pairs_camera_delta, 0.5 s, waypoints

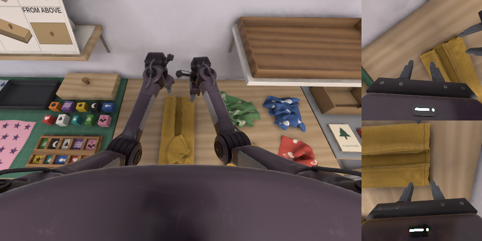R 62 -138 774, -11 46 88, 1 -89 47, 45. L -82 -173 743, 6 27 96, 80 56 -21, 44. Base. Head 0 62. Camera 1483, 0 -47 -89

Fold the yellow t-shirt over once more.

R: position x=+0 y=+0 z=+0 | L: position x=+8 y=+21 z=+24 rotation rx=-5.1 ry=+14.5 rz=+35.2 | base forward=+0 left=+0 turn_left=+0.0
